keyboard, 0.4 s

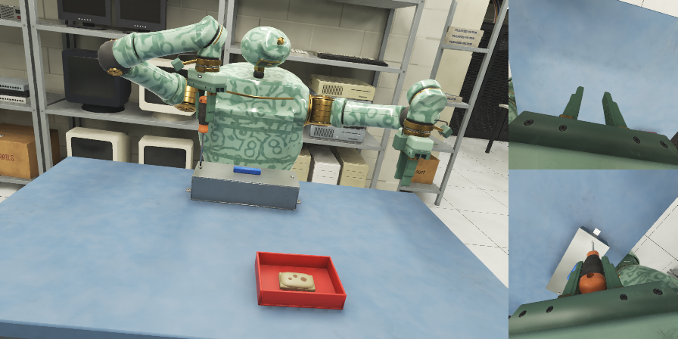R -111 233 958, 0 100 -1, -72 1 69, 31. L 429 313 855, 0 100 1, -1 1 -100, 36. Base. Camera 463, 4 36 93, 99 -12 0

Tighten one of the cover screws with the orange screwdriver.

R> d1 s3 e47 x31
